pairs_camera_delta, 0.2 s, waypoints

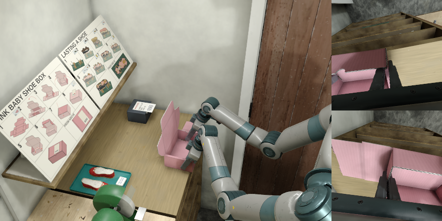R 117 144 1815, -37 64 67, -30 61 -74, 3. L 88 262 1653, -35 64 68, -32 60 -73, 12. Base. Camera 2159, -4 -78 -63

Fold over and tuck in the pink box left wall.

R: position x=+2 y=+14 z=+10 rotation rx=-0.1 ry=-0.3 rz=-1.0 grip=-3 | L: position x=-1 y=-1 z=+2 rotation rx=+0.1 ry=+0.0 rz=+0.0 grip=-3 | base forward=+0 left=+0 turn_left=+0.0
